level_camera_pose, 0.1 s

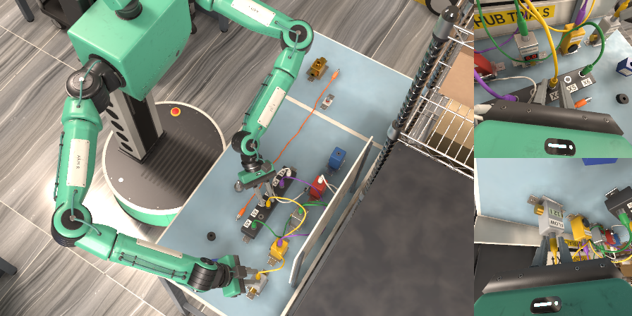R 5 1655 409, 68 72 14, -20 0 98, 22. L 49 1697 670, 31 70 -64, -90 0 -44, 23. Base. Camera 1759, -3 90 44, 100 3 0
R501914352568572514480500598022 L512924418531570436410500456023 B500500500

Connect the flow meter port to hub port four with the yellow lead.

R501914353568572514480500598028 L512924418531571437410500456028
